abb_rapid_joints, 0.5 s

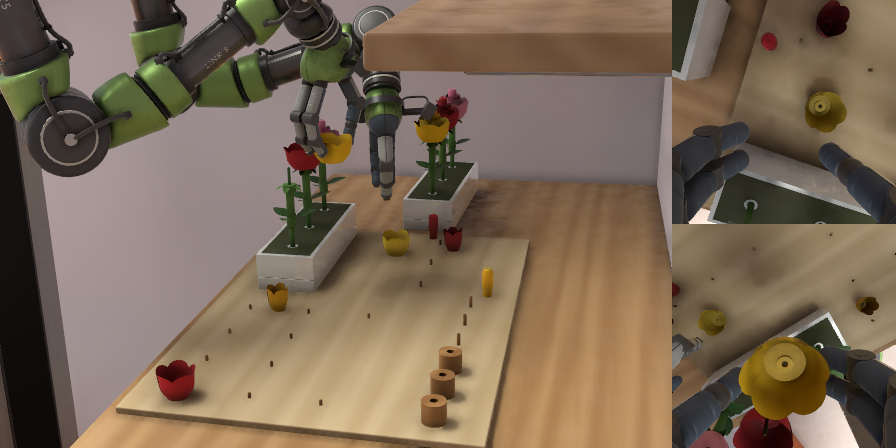R joints -38 9 114 16 -86 159, 437 92 219, 1 1 -100, -45 -89 -1, 51, tips 0 -34 145, 12 34 146, -12 34 146. L joints 12 2 105 40 -100 103, 482 238 114, 0 1 -100, 27 -96 -1, 51, tips 0 35 146, 12 -34 146, -12 -33 147. Torso joints 768. Base. Camera 797 -1203 546, -25 91 -32, 97 25 -4
T_ROB_R: MoveAbsJ [-37.7,9.4,114.0,16.0,-85.7,158.7], vmax, fine, tool0;
T_ROB_R: g_MoveTo 51.3;
T_ROB_R: Set_thumb [0.0,-34.5,145.1];
T_ROB_R: Set_index [11.5,34.0,146.5];
T_ROB_R: Set_middle [-11.5,33.7,146.4];
T_ROB_L: MoveAbsJ [12.2,1.8,105.0,40.2,-100.4,103.3], vmax, fine, tool0;
T_ROB_L: g_MoveTo 51.0;
T_ROB_L: Set_thumb [0.0,34.9,145.9];
T_ROB_L: Set_index [11.5,-33.5,146.4];
T_ROB_L: Set_middle [-11.5,-33.1,146.8];
Set_torso [767.7];
Set_base [0.0,0.0,0.0];

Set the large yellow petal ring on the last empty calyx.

T_ROB_R: MoveAbsJ [-42.5,0.4,126.2,15.1,-89.0,160.8], vmax, fine, tool0;
T_ROB_R: g_MoveTo 36.3;
T_ROB_R: Set_thumb [0.0,-31.9,144.6];
T_ROB_R: Set_index [11.5,31.9,145.7];
T_ROB_R: Set_middle [-11.5,31.8,146.0];
T_ROB_L: MoveAbsJ [7.0,7.9,91.6,40.5,-105.3,86.4], vmax, fine, tool0;
T_ROB_L: g_MoveTo 50.9;
T_ROB_L: Set_thumb [0.0,34.9,145.8];
T_ROB_L: Set_index [11.5,-33.0,147.2];
T_ROB_L: Set_middle [-11.5,-33.2,146.7];
Set_base [-0.1,0.1,0.0];
